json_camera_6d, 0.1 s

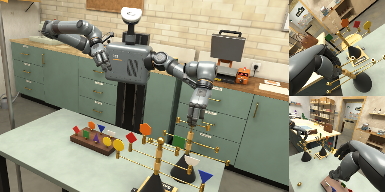R -173 -136 1085, 40 91 14, -3 16 -99, 46, tips 17 16 123, 26 78 124, 6 78 124, -13 40 67. L 190 101 889, -9 95 29, 35 -25 90, 7, tips 17 -34 124, 24 -58 124, 6 -58 124, -14 -43 57. Camera 645, 10 -93 -35
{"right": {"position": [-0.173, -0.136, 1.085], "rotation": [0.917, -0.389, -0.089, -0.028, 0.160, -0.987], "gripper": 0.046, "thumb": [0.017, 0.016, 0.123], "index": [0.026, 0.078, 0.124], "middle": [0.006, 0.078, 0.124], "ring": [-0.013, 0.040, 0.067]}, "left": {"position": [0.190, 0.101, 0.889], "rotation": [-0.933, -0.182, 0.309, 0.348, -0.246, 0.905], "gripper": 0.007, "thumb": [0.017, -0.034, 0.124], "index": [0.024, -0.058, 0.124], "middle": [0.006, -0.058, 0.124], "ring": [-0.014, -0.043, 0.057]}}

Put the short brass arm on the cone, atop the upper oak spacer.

{"right": {"position": [-0.173, -0.136, 1.085], "rotation": [0.917, -0.389, -0.089, -0.028, 0.160, -0.987], "gripper": 0.047, "thumb": [0.017, 0.015, 0.123], "index": [0.026, 0.078, 0.124], "middle": [0.006, 0.078, 0.124], "ring": [-0.013, 0.040, 0.066]}, "left": {"position": [0.189, 0.110, 0.892], "rotation": [-0.933, -0.183, 0.309, 0.348, -0.246, 0.905], "gripper": 0.000, "thumb": [0.019, -0.043, 0.121], "index": [0.024, -0.054, 0.123], "middle": [0.006, -0.053, 0.123], "ring": [-0.013, -0.043, 0.057]}}
